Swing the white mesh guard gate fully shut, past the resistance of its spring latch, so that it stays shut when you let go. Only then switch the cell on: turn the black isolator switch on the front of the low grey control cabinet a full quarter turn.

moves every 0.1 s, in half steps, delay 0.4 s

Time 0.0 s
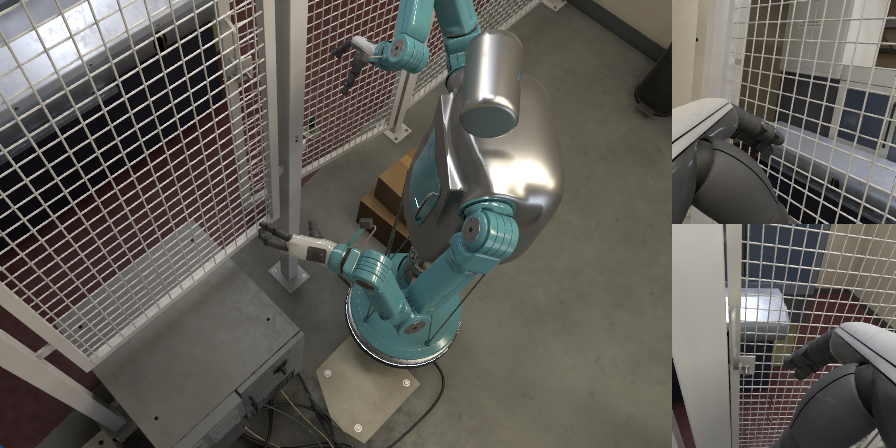C563 R525785495448585491483500598096t515488623i521606624m504606625e572726540 L497801397458551575590531529096t515512623i521394624m504394625e570850366

hold
R497502505496502500500t500506501i500494501m500494500
R494506513488506500500t500511501i500489501m500488500
R491512525479512499500t500511501i500488501m500488500
R487518537472516499500t500512500i500488500m500488500
R484524542466520498500t500512500i500489500m500488500
R484526544464522497500t500512500i500489500m500488500
R483526543463522498500t500503500i500500499m500499500
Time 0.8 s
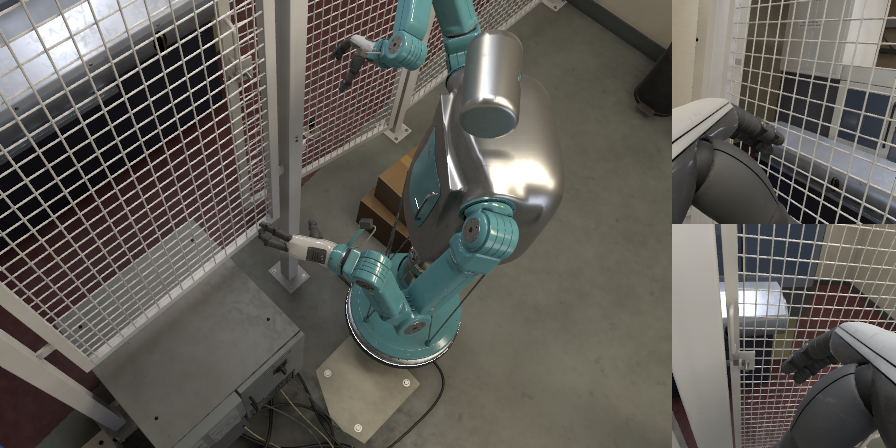C563 R524786498448584486487508599083t515498624i521595626m504596625e573729545 L497801397458551575590531529096t515512623i521394624m504394625e570850366

R483526543463522498500t500512500i500494500m500497500
R481526542463522498500t500501500i500497500m500497500e513568562
R478526543463522498500t500504500i500495500m500495500e514572558
R476528542465522500500t500504500i500496500m500498500
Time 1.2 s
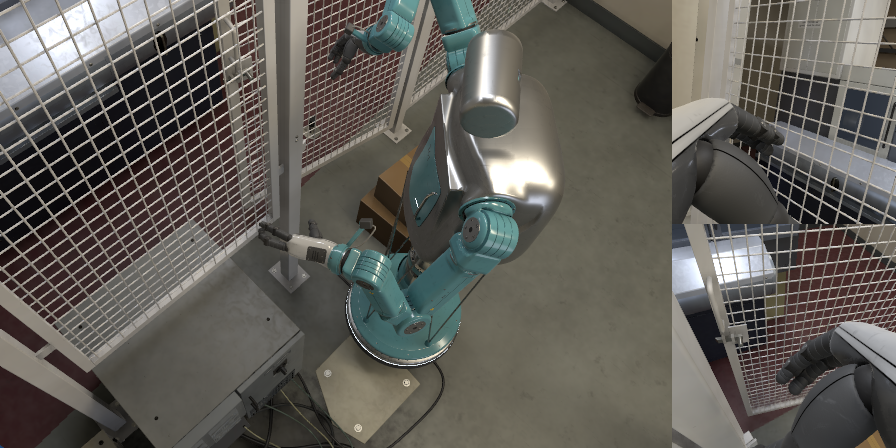C563 R521791505446581475500530595059t515509624i521583626m504584625e574736555 L497801397458551575590531529096t515512623i521394624m504394625e570850366

R476528539465522500500t501519497i500488499m500495499
R473528535463522498500t500500499i500499500m500498500
R472528534463522498500t500495500i500503500
R468528532463522498500
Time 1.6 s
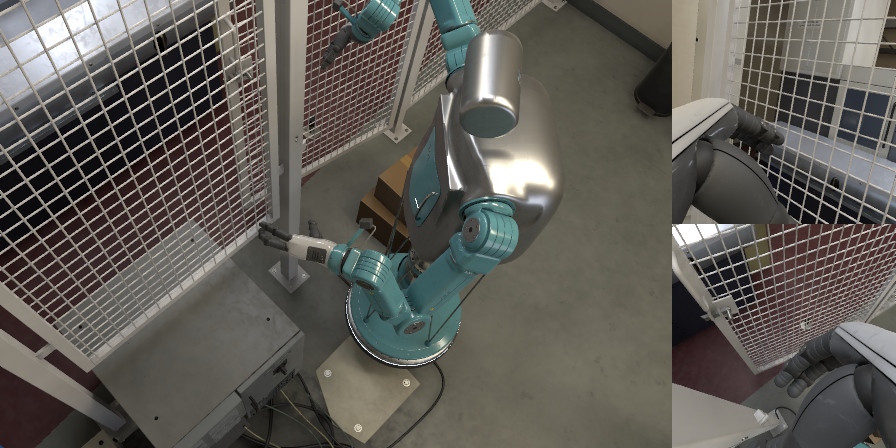C563 R516797515441571461517558580051t515514625i521580625m504581625e578753571 L497801397458551575590531529096t515512623i521394624m504394625e570850366

R467530531463522498500
R464530527465522500500
R461530525465522500500
R457530523463522498500
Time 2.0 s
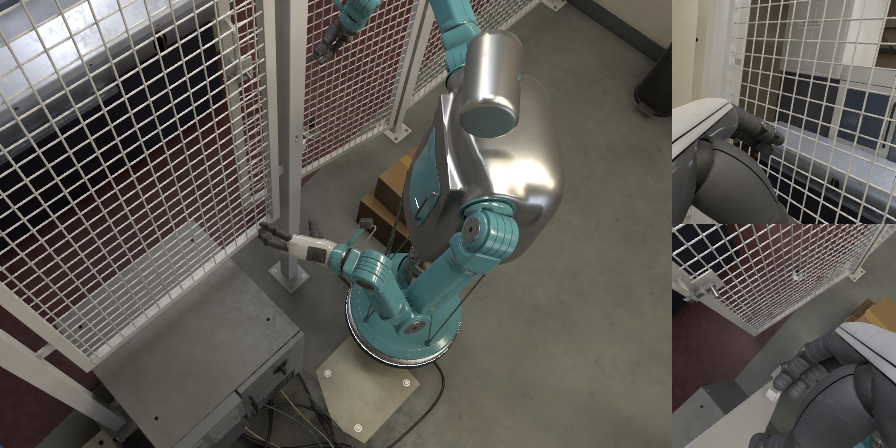C563 R509802522435560453529576558048t515516624i521579625m504579625e582765578 L497801397458551575590531529096t515512623i521394624m504394625e570850366

R457530520463522498500
R454532517465524500500
R451532514465524500500
R450532512465524500500e488506497
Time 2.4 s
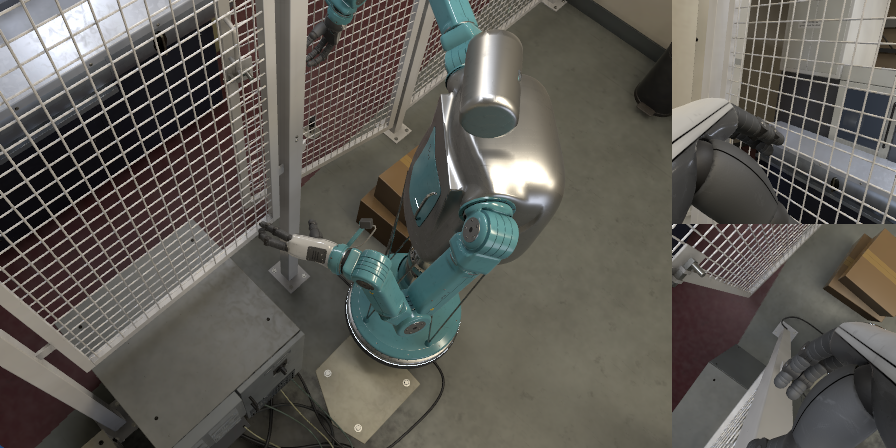C563 R500808527428548450537588530050t515515624i521579625m504579625e585772581 L497801397458551575590531529096t515512623i521394624m504394625e570850366

R449530511465524500500e486502496
R448530508467524501500
R449532506467524501500
R448532503466526502500
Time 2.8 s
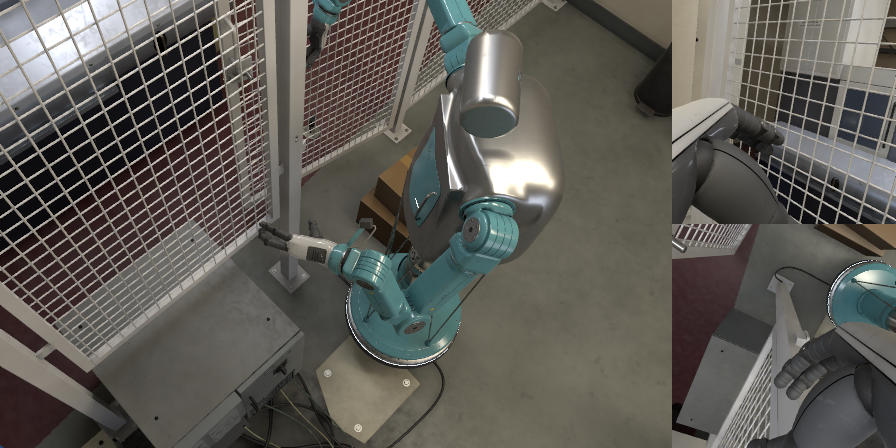C563 R490815530420535452541591499050t515514624i521579625m504579625e583775581 L497801397458551575590531529096t515512623i521394624m504394625e570850366

R448532501466528502500
R451532500468528502500
R452532498470528503500
R454530498470530503500
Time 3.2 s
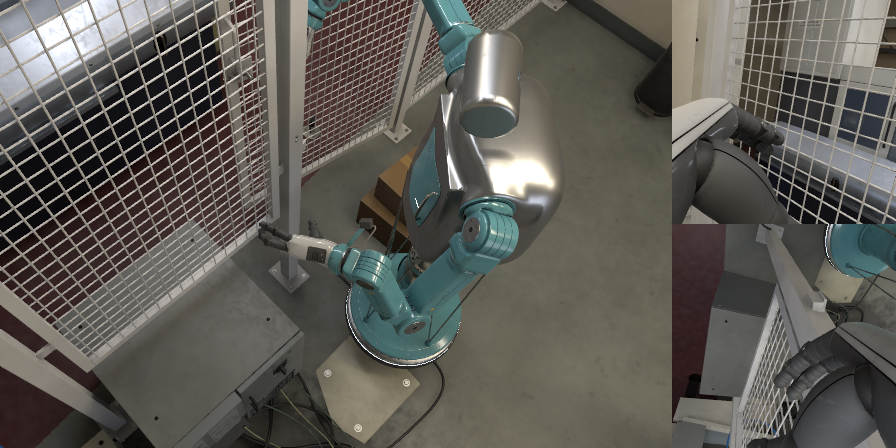C563 R478821532411524460537587469050t515514624i521579625m504579625e578777579 L497801397458551575590531529096t515512623i521394624m504394625e570850366

R458530495470530503500
R463530496472532504500
R467530496474532505500
R473528498474532508500
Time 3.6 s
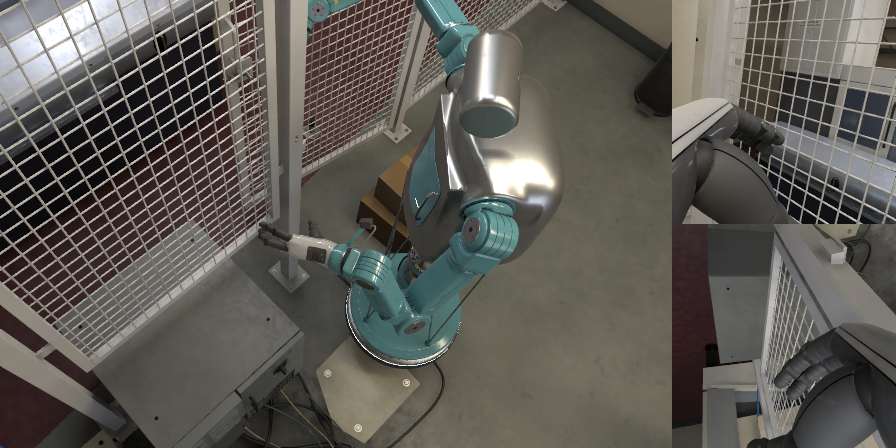C563 R467828533404515476527578443050t515514624i521579625m504579625e572781577 L497801397458551575590531529096t515512623i521394624m504394625e570850366

R482528498474534508500
R489528503476534509500
R495526509478534510500
R499528516475532510500e498534499
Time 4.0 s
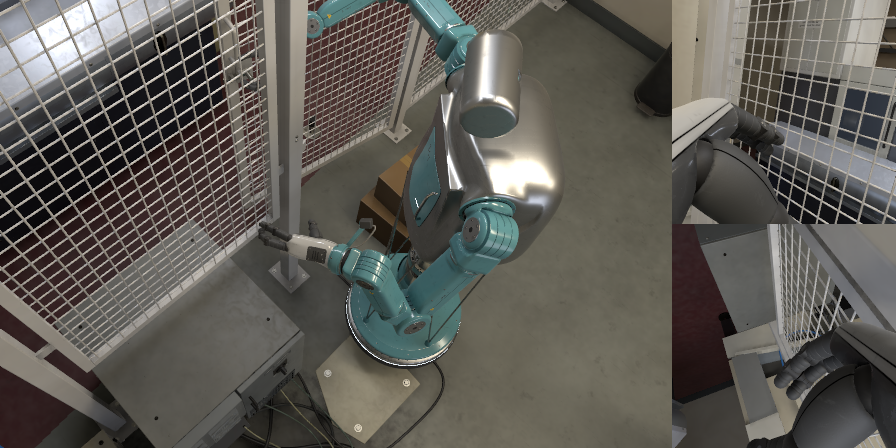C563 R460833533400508497508565424050t515514624i521579625m504579625e568785575 L497801397458551575590531529096t515512623i521394624m504394625e570850366

R502526523474532512500e511548505
R508524533472530511500e517548506
R512522541472528511500e517538506
R514524549471526513500e517534506
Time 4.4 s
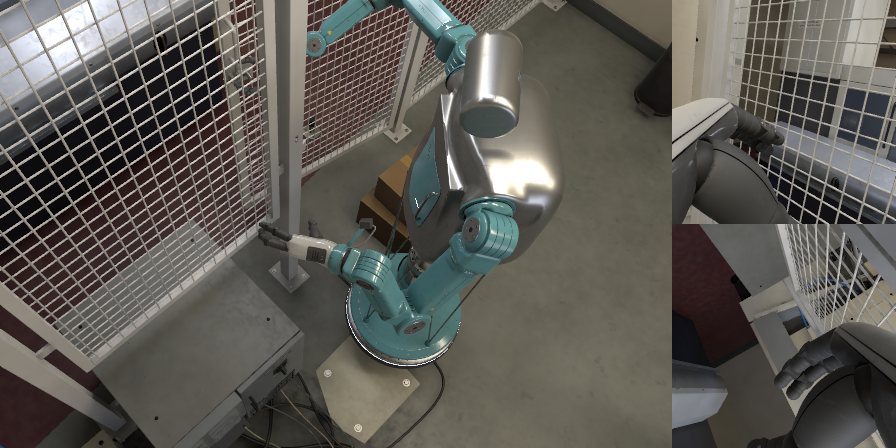C563 R458839536402503521484549415050t515514624i521579625m504579625e565789574 L497801397458551575590531529096t515512623i521394624m504394625e570850366

R514524553468526513500
R515522556468524513500
R515522556470522514500
R514518546475516513500
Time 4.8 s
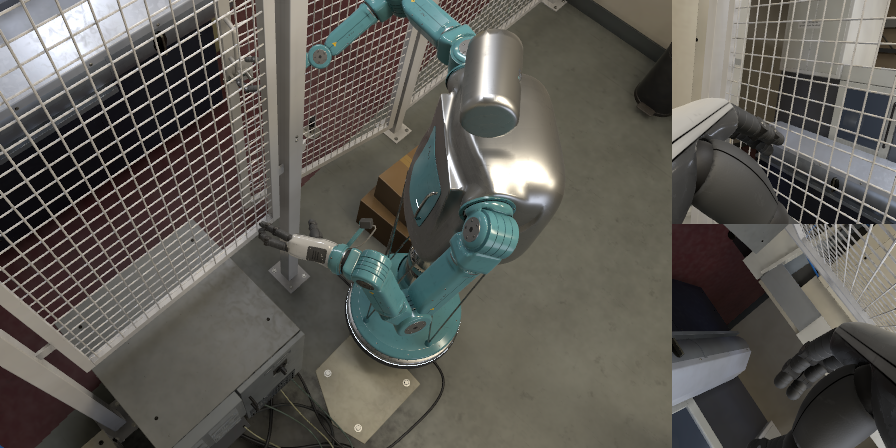C563 R460844544408502538464532412050t515514624i521579625m504579625e568796575 L497801397458551575590531529096t515512623i521394624m504394625e571850366

R510514530483510508500
R506508518491506504500
hold
hold
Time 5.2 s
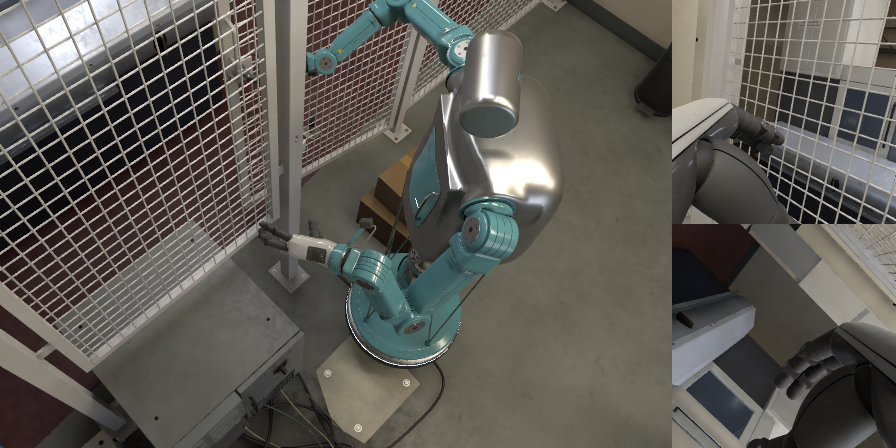C563 R464849557416504554447505416050t515514624i521579625m504579625e572803576 L497801397458551575590531529096t515512623i521394624m504394625e570850366

hold
R488500504t500504500i500497500m500496500
R474500512t500505500i500495500m500495500
R457500520499502502500t500505500m500495500
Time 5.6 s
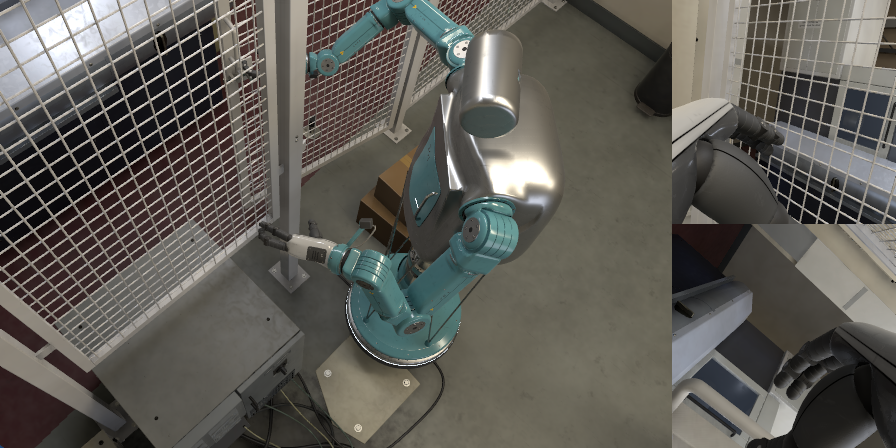C563 R465850559417505556444500417050t515514624i521579625m504579625e573804576 L497801397458551575590531529096t515512623i521394624m504394625e570850366

R448502527499504502500t500504500i500495500m500495500
R450504528500504500500t500504500i500495500m500495500
R455502527500504500500t500504500i500495500m500495500e467504477
R467500522t500504500i500495500m500495500
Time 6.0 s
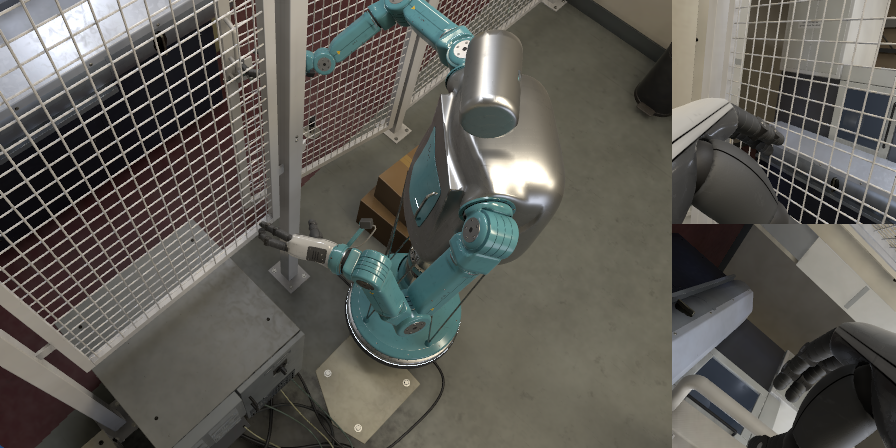C563 R460850562417504556444500417042t515518624i521575625m504575625e570805574 L497801397458551575590531529096t515512623i521394624m504394625e570850366

R480500513t500504500i500495500m500495500
R491502506t500504500i500495500m500495500
Rt500504500i500495500m500495500
Rt500504500i500495500m500495500
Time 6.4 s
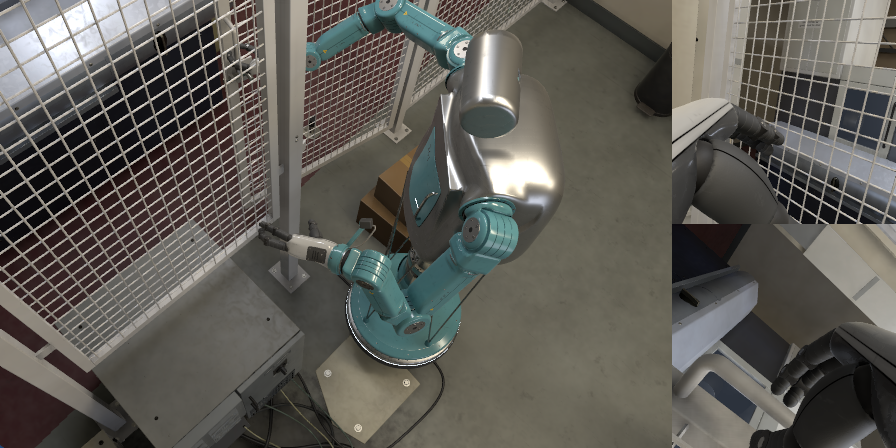C563 R450850568419504558442500419031t515523624i521570625m504569625e563806569 L497801397458551575590531529096t515512623i521394624m504394625e570850366

Rt500504500i500495500m500495500
Rt499505500i500495500m500495500
Rt499505500i500495500m500495500
Rt500505500i500495500m500495500
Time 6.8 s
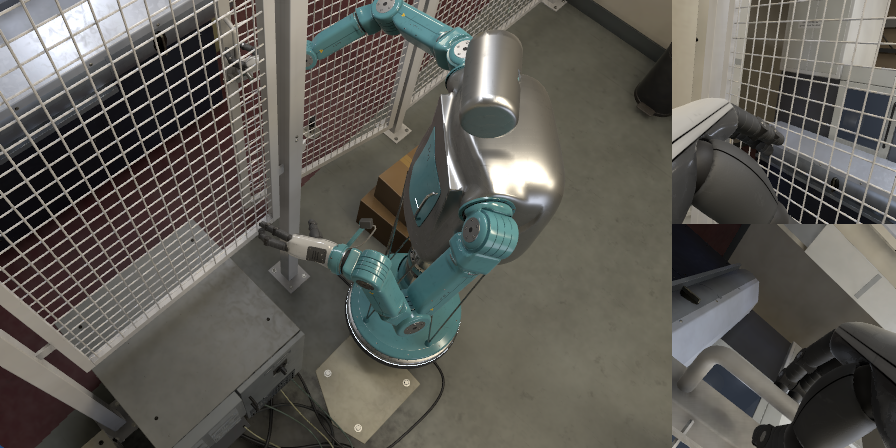C563 R449850568419504558442500419021t516527624i521564625m504563625e562807568 L497801397458551575590531529096t515512623i521394624m504394625e570850366

Rt500505500i500495500m500494500
Rt500505500i500495500m500494500
Rt500505500i500494500
Rt500505500
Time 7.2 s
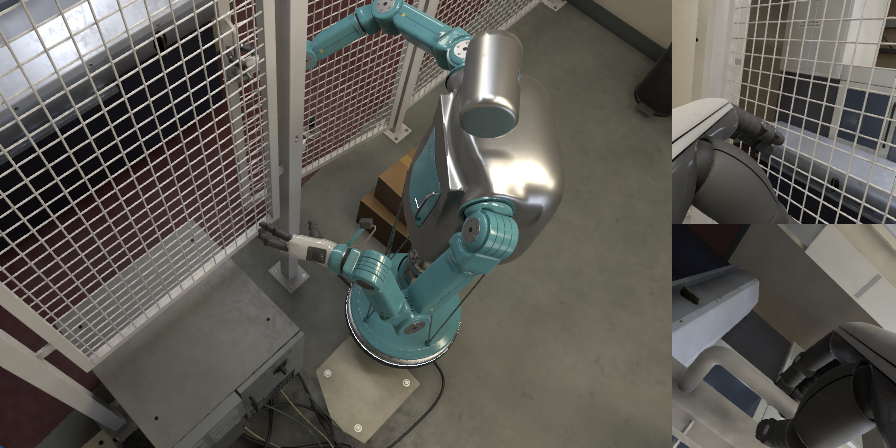C563 R449850568419504558442500419009t515533624i521558626m504557626e562807569 L497801397458551575590531529096t515512623i521394624m504394625e570850366

Rt500505500i500498500
Rt500501500i500495499
Rt501514494i499486494m500495497
Rt503527487i497476489m501490495
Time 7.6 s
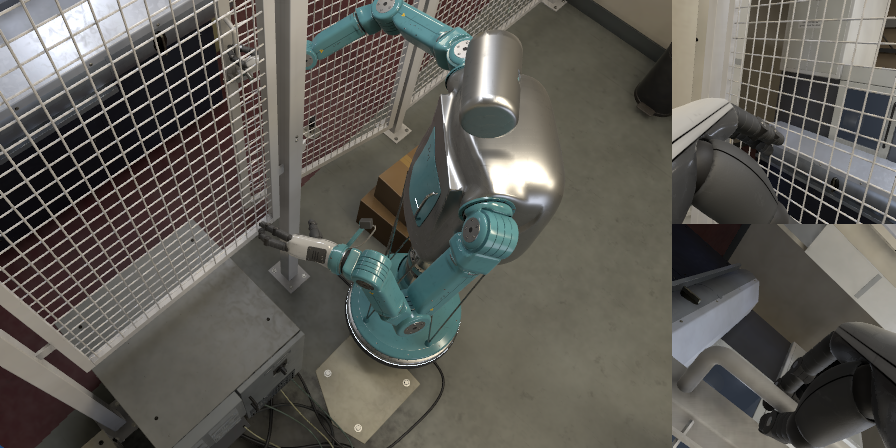C563 R449850568419504558442500419000t515538625i521554627m504551626e562807568 L497801397458551575590531529096t515512623i521394624m504394625e570850366

Rt505537479i496470484m501488493
R507500500i496473485
R511500493t505534481i496475486
R518500483502496501500
R527500472502494501500t505532483
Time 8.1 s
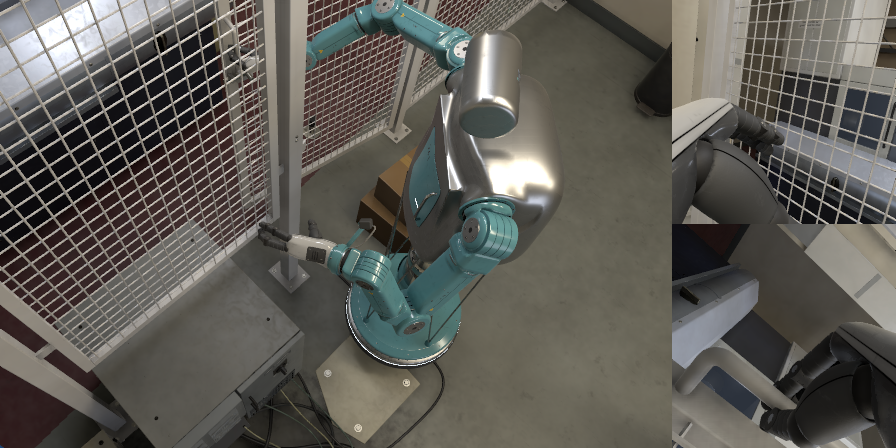C563 R449850568419504558442500419000t515540624i522552626m505547624e562807568 L497801397458551575590531529096t515512623i521394624m504394625e570850366

R540500459502492501500
R551500447502492501500
R562500437503490502500
R572500429503488502500
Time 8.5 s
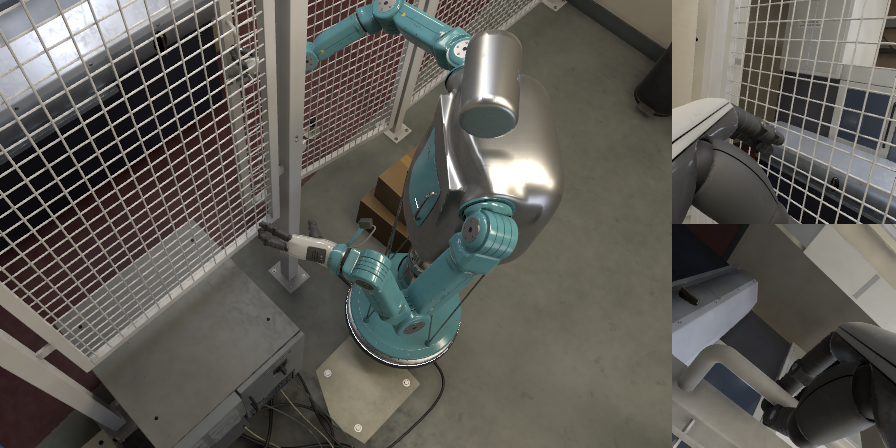C563 R451850566418504557443499418000t516543623i522551625m504543622e563807569 L497801397458551575590531529096t515512623i521394624m504394625e570850366

R579500426502486504500
R583500427502486504500e530492516
R584500429503488502500e527492514
R584500432503488502500e528498512
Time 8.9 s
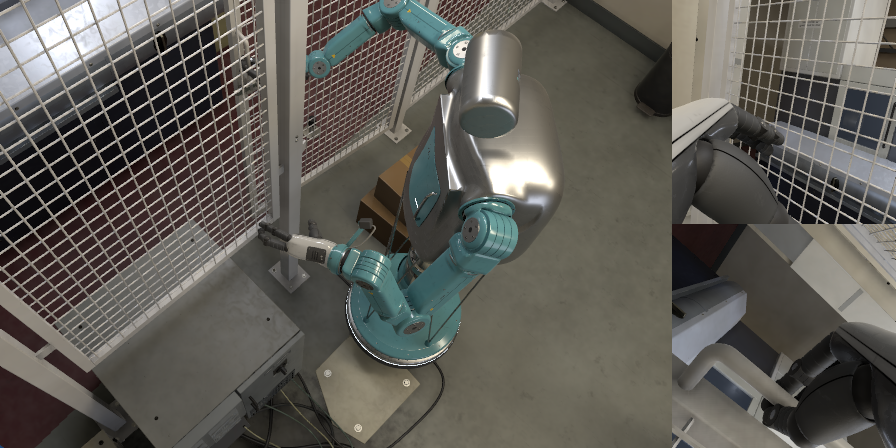C563 R460850556415503552448500415000t516543623i522551625m504543622e569806573 L497801397458551575590531529096t515512623i521394624m504394625e570850366

R588500434501488503500e526500511
R588500437501488503500
R586500440502488504500t504531483i496473486m501493496
R581500449503488502500
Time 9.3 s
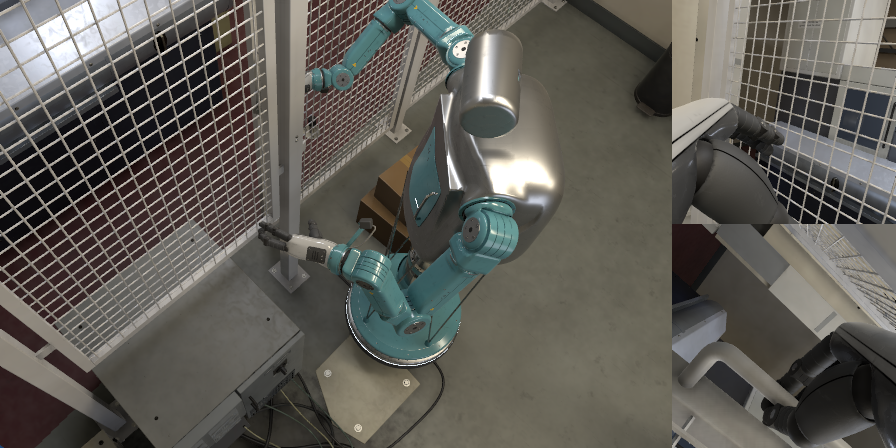C563 R479850538410500543457500410000t516543623i522551625m504543622e577804577 L497801397458551575590531529096t515512623i521394624m504394625e570850366

R571500457502490501500
R559500466502492501500
R546500475501494503500
R534500483501496503500
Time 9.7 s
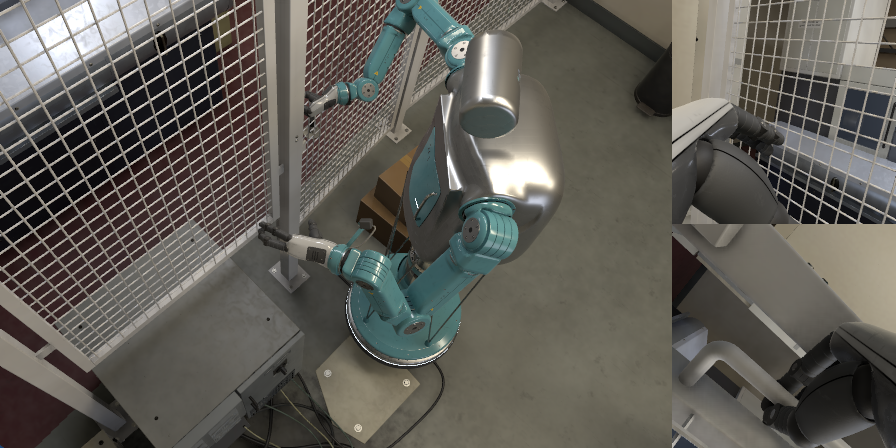C563 R495850526407499536464500407000t516543623i522551626m504543622e581805579 L497801397458551575590531529096t515512623i521394624m504394625e570850366

R525500487502496501500
R523500489
R522500490500498500500
R520500491500498500500
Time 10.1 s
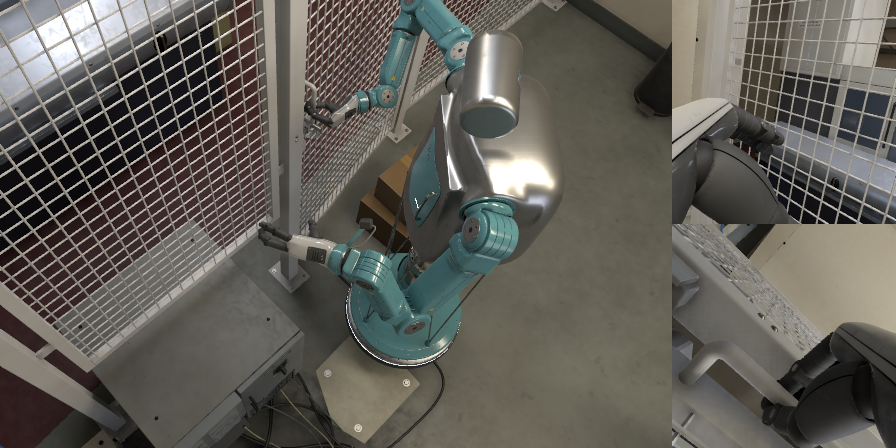C563 R508850517405498530470499405000t516543623i522552626m505543622e584806580 L497801397458551575590531529096t515512623i521394624m504394625e570850366

R520500491502496501500i496472485m500493495
R522500490
R523500489
R520500491500498500500
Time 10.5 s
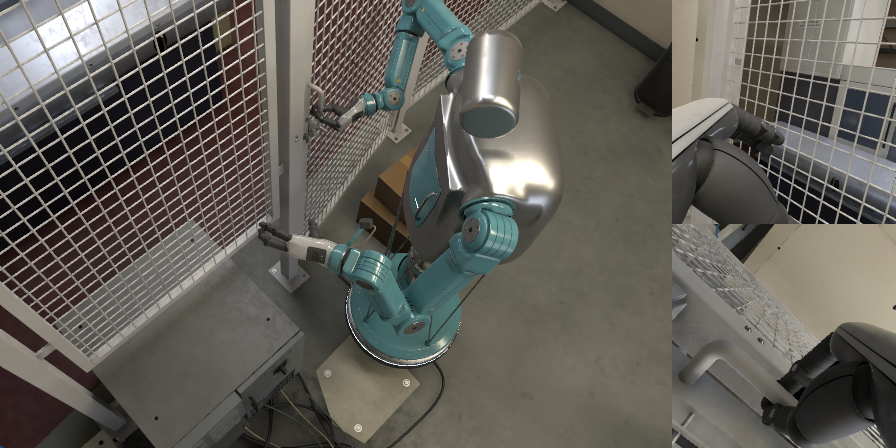C563 R513850515404498529471499404000t516543623i522552626m505543622e585807580 L497801397458551575590531529096t515512623i521394624m504394625e570850366

R512500496
hold
hold
R509498496t503524489i497479490m501495497 L501508503495500504500t500498501i500502501m500503500
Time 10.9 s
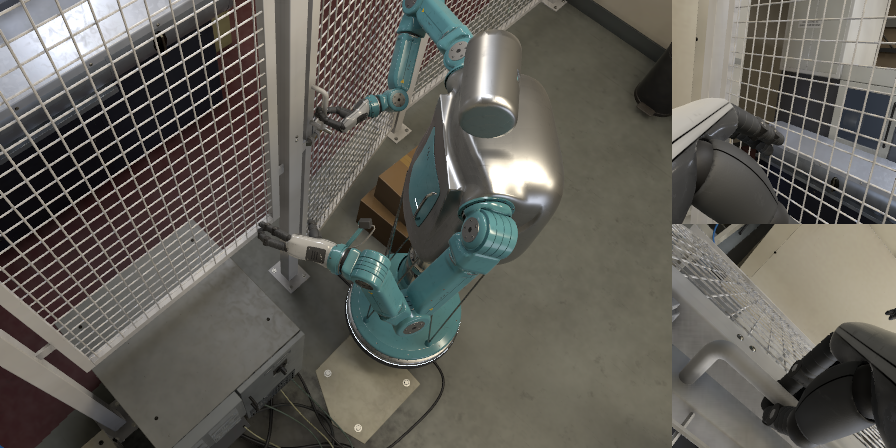C563 R515850513404497527473500404000t516543623i522552626m505543621e586807580 L497801397458551575590531529096t515512623i521394624m504394625e570850366

R506500499t501508497i499492497m500498499 L497520508488500509500t500492501i500508501m500508500
R504500500t500499500i500501500m500501500 L498534511482498515500t500489501i500511501m500512500
Rt500499500m501501500 L500544512476498520500t500488500i500513500m500512500
R502500501t500498500i500501500m500502500 L500550514474498524500t500488500i500511500m500512500
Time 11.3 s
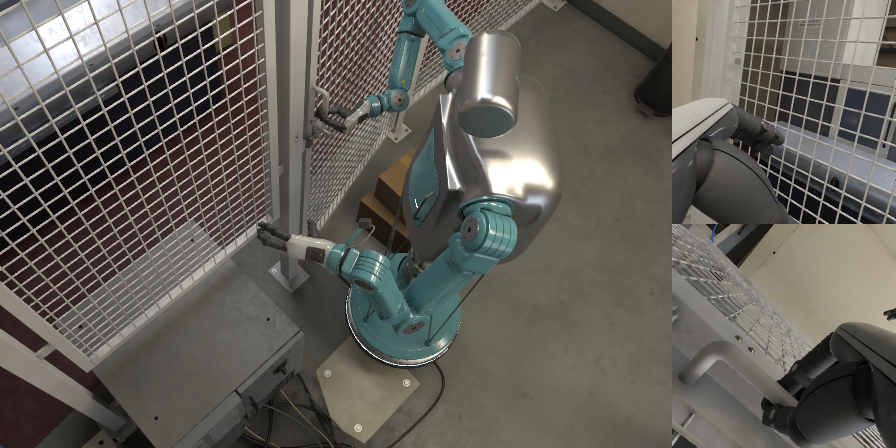C563 R515850513404497527473500404000t516543623i522551626m504543621e586807580 L496801397458551575590532529096t515512623i521394624m504394625e571851366

R503500499t500498500i500501500m500502500 L500552514473500525500t500495500i500503500m500502500
R511500497t499494500i500506499m500509501 L503552511471500524500t500481500i500511500m500507500
R522500495500498500500t499487501i499513498m499519502 L504554509471500524500t500497500i500502500m500503500
R541502490500496500500t499482501i499520498m500522501 L506554506473502525500t500487500i500508500m500506500
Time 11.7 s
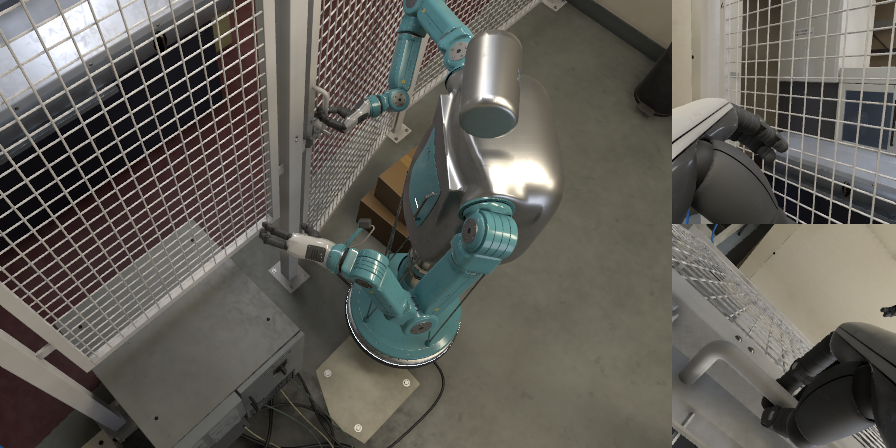C563 R516850513404497527473500404000t517541623i522554626m504545622e586807580 L495809399451557566585546524077t515499624i521408625m504407625e580856368

R561504488502492501500t499482501i499516500m501524499e514496504 L507554504473504525500t500506500i500497500m500501500
R576506495501490503500t499489501m502519499 L507552500474506524500
R581506506498488503500t500495500m501507500 L507554497472506523500m500499500
R584508519498486503500t500499500i500499500m500498501 L508554495472508523500
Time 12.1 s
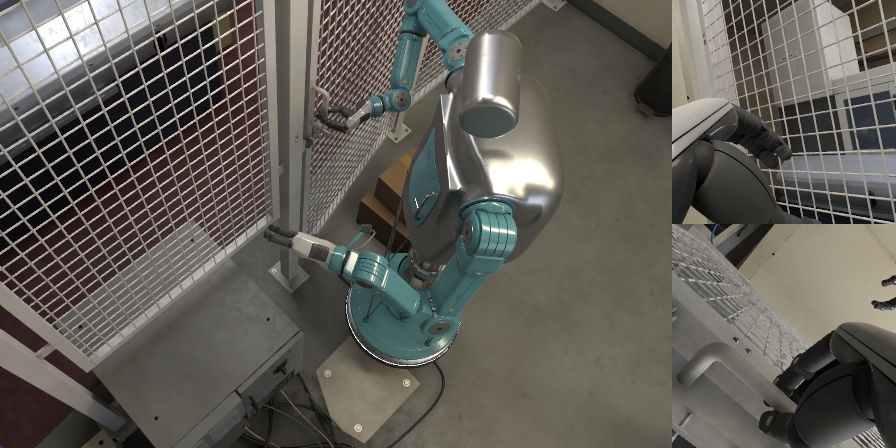C563 R518850513403497526474500403013t516533624i522562625m503560625e588807580 L495821401440559554575565512058t515487625i521416626m504413625e595859367

R583510533500486504500i500499500 L510552495472508523500
R577512543502486504500 L510550492474510524500
R566510545501488503500 L511550490473512521500
R548508537501490503500 L511550486473512521500
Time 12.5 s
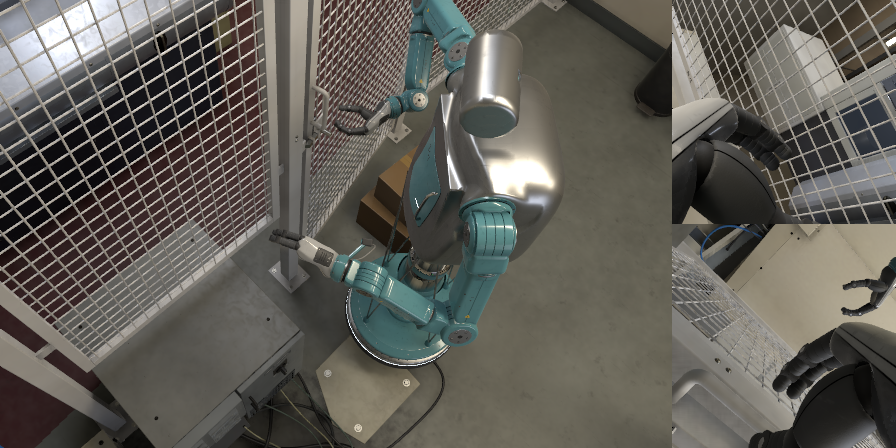C563 R535851512402496518482499402043t515519624i521575625m505579624e595803582 L496832401432558544563578494063t515492625i521414626m504414625e606856358

R530504523501494503500 L511550483473512521500
R514502511 L511550479473514521500
R502500504500500500500 L512548477473516521500
L513546475474516519500
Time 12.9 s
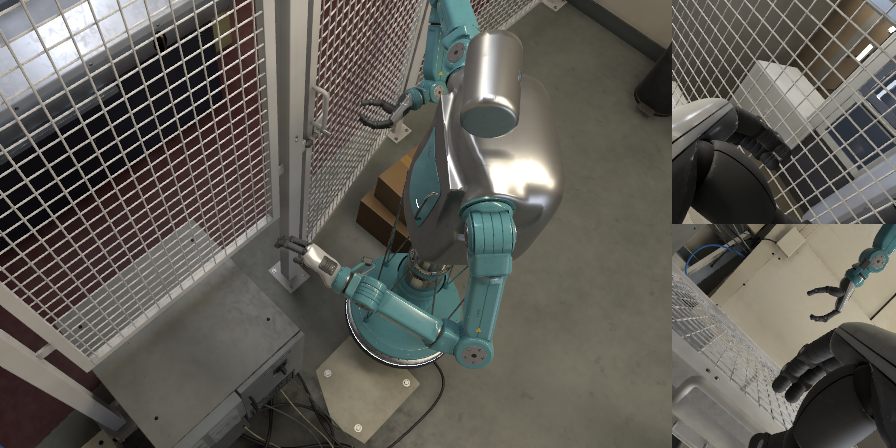C563 R550853520401494509491499400040t515519624i521574625m504575625e604796584 L498843399426555538548584473063t515492625i521414626m504414625e609845340

L513546475474518519500
L514546473472520518500
L512546470473520516500
L512546470475520518500
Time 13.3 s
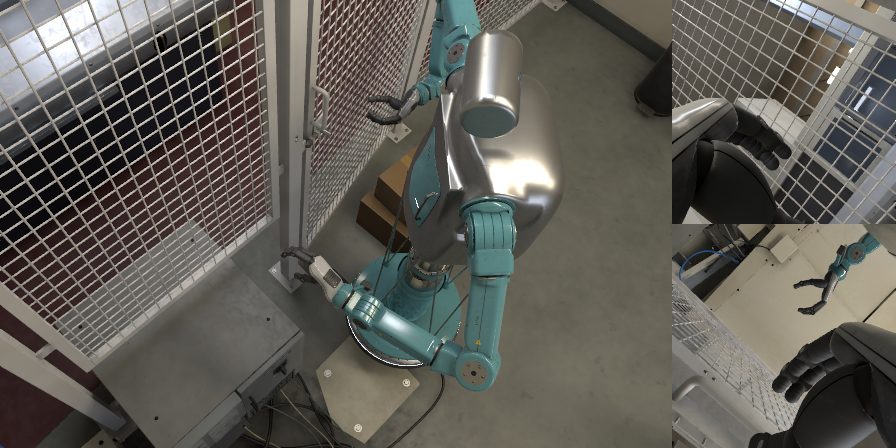C563 R553853522400493507493499400040t515519624i521574625m504575625e605795584 L501852395422551536533583455063t515492625i521414626m504414625e605833329

L511546471475520518500
L509546470473520516500
L510546469474522515500
L508544468474522515500
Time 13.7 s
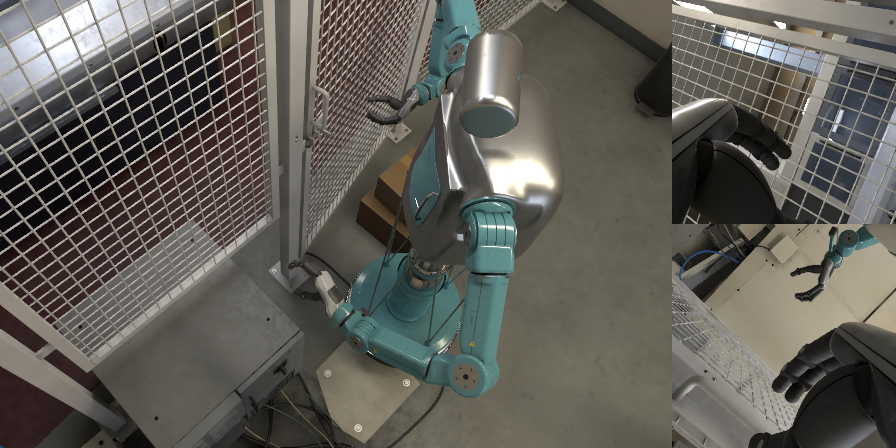C563 R553853522400493507493499400040t515519624i521574625m504575625e605795584 L503862389420547537514575436063t515492625i521414626m504414625e599825323

L507544469476522516500
L507544469476522516500
L508544468474522515500
L507544466474522515500
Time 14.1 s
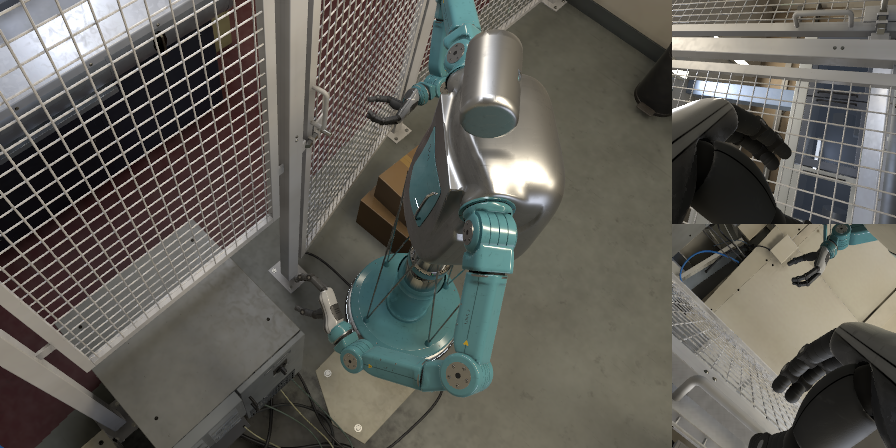C563 R553853522401493507493499400040t515519624i521574625m504575625e605795584 L506873382420543542491561421063t515492625i521414626m504414625e594823323

L506544468474522515500
L506542468474524515500
L506542468474524515500
L506542468475522513500
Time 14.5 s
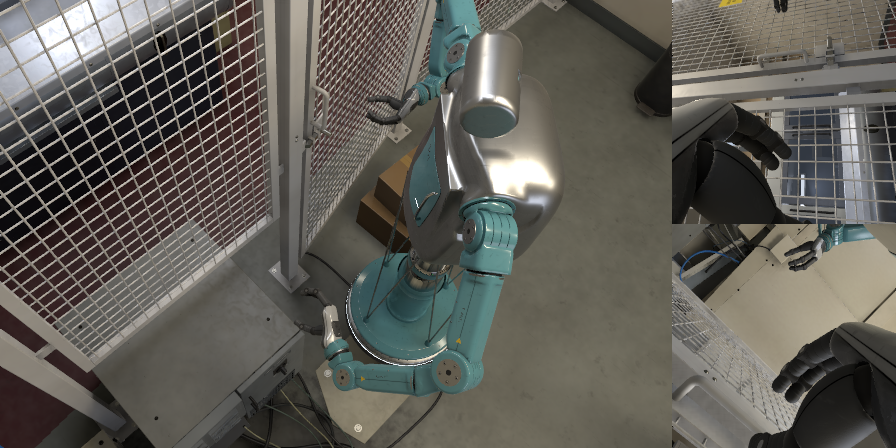C563 R553853522400493507493499400040t515519624i521574625m504575625e605795584 L508881376422542547474546415063t515492625i521414626m504414625e590825325

L506542468475522513500
L503540469475522513500
L502536473477520511500
L503526480482514510500
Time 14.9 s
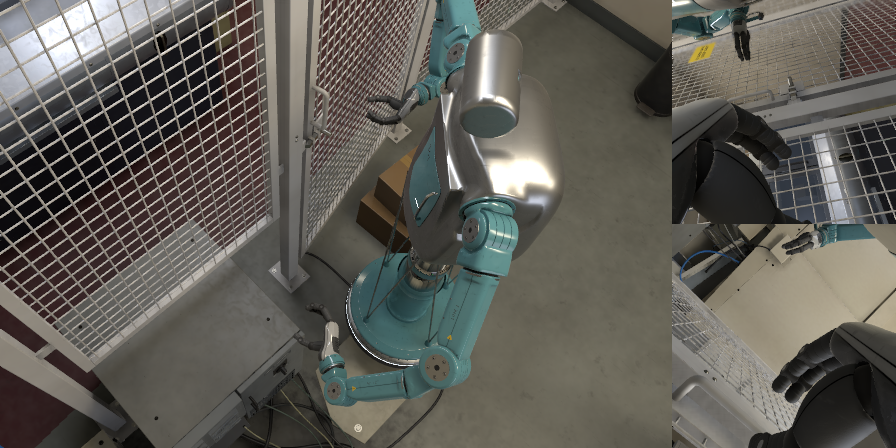C563 R553853522400493507493499400040t515519624i521574625m504575625e605795584 L509891368427542553452523415063t515492625i521414626m504414625e583829329

L504516486490510505500
L501508494494504501500
hold
hold
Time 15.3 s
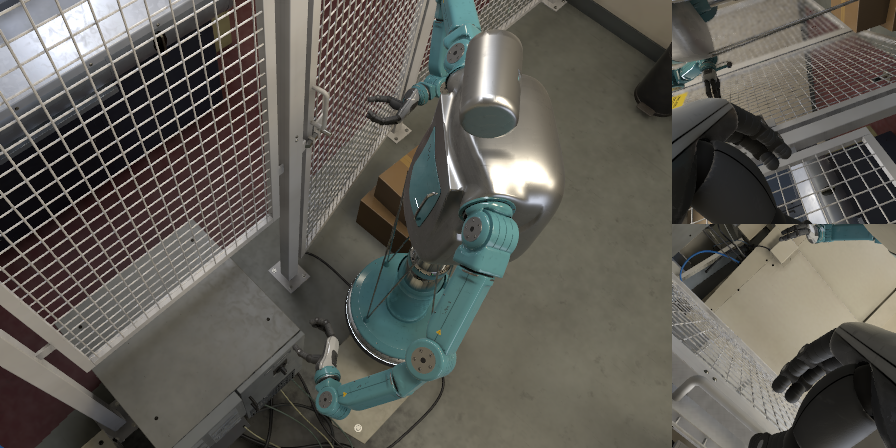C563 R553853522400493507493499400040t515519624i521574625m504575625e605795584 L510899362431545557438504421063t515492625i521414626m504414625e577830334

L500498500500500500500
R500502500 L500500500
R500504500 L498504499
R500510500e500508500 L498510499e497508501
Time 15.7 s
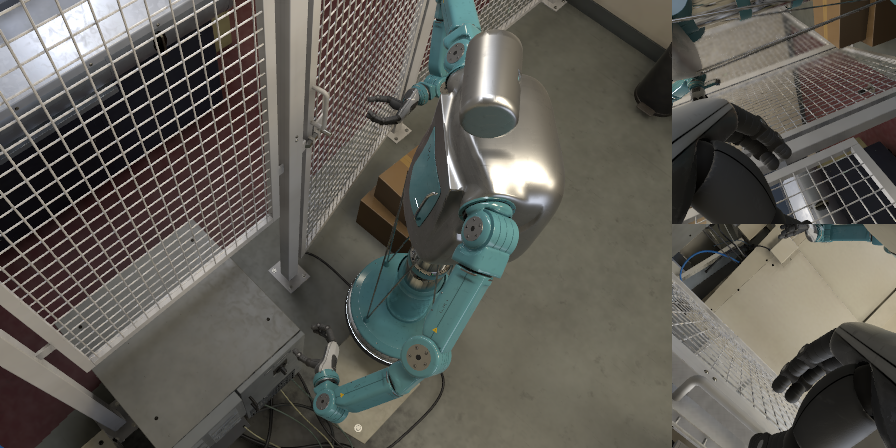C563 R553853522401493507493499400040t515519624i521574625m504575625e605795584 L511901361432546557436500423063t515492625i521414626m504414625e576831334

R500516500e500516500 L500516500e500516496
R500524500e500522500 L500522500e503524495
R500528500e500528500 L500530500e502530497
R500536500e497534501 L500536500e502536497
R500540500e496540500 L500542500e502542497
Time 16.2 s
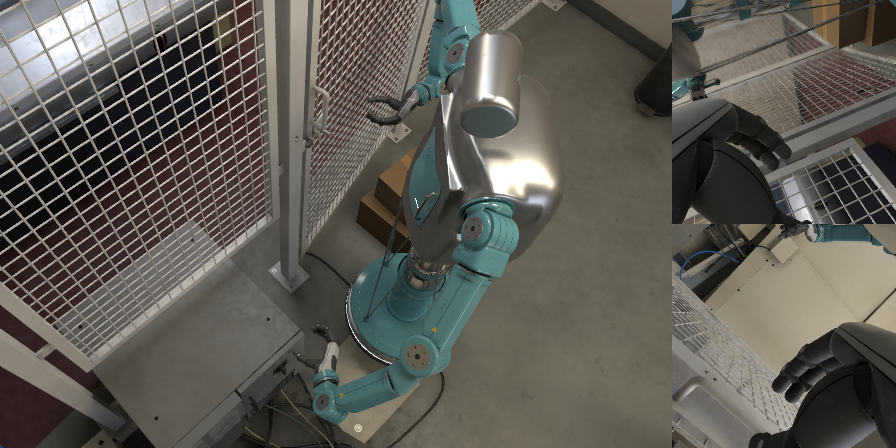C563 R553855522400493507493499400040t515519624i521574625m504575625e604797584 L511902361432546557436500423063t515492625i521414626m504414625e575832334

R500546500e493546500 L500548500e500546500
R500554500e491552499 L500554500e495550504
R500554500e491552499 L500552500e495550504
R500546500e494544499 L500544500e499544497
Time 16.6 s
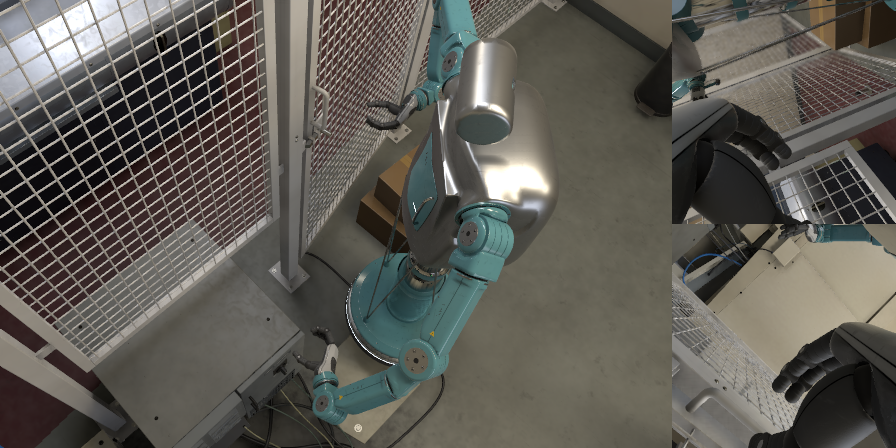C563 R553862523400493507493499400040t515519624i521574625m504575625e604805584 L511909361432546557436500423063t515492625i521414626m504414625e575840334

R500540500e496538500 L500540500e501540494
R500538500e494538501 L500540500e501540494
R500540500e493540500 L500542500e501540494
R498542499e493542500 L500544500e500542496
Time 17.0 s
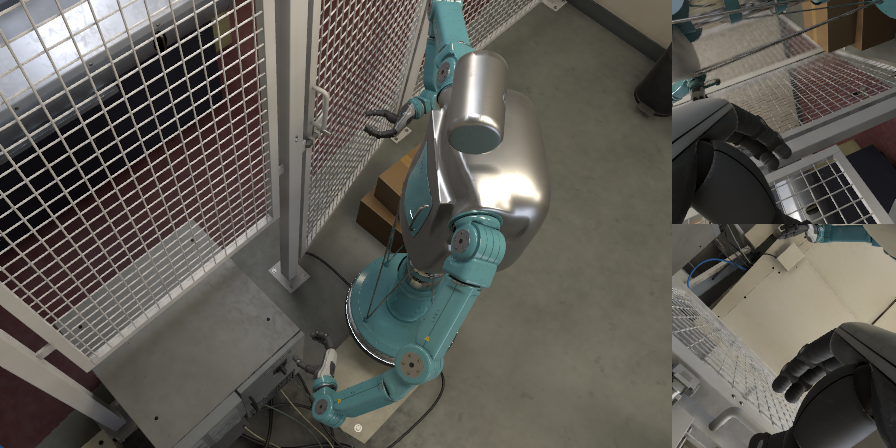C563 R553873523400493507493499400040t515519624i521574625m504575625e602815584 L511920361432546557436500423063t515492625i521414626m504414625e575850334

R498542499e493540500 L500542500e501540494
R500542500e493542500 L501542498e501540494
R500540500e493540500 L501540498e501540494
R500540500e493538500 L500540500e501538494
